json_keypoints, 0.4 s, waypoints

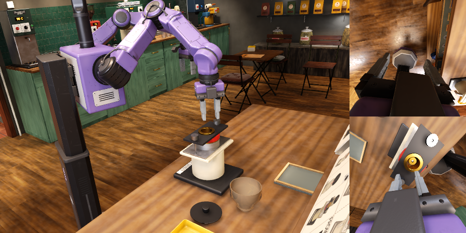R 296 -533 238, 1 0 -100, -89 45 -1, 38. L 585 36 254, 0 0 -100, 0 -100 0, 94. Base. Camera -286 -1295 633, 46 80 -38, 85 -52 -8
{"right": {"points": [295.0, -532.4, 357.7, 321.7, -545.6, 237.9, 270.2, -519.9, 237.4]}, "left": {"points": [585.4, 36.4, 373.8, 585.4, -20.8, 253.9, 585.4, 93.2, 253.8]}, "base": [0.0, 0.0, 0.000]}

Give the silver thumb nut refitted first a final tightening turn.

{"right": {"points": [200.0, -567.4, 351.3, 227.3, -576.0, 231.3, 172.8, -557.7, 231.3]}, "left": {"points": [585.4, 35.6, 373.7, 585.5, -21.5, 253.7, 585.4, 92.5, 253.7]}}
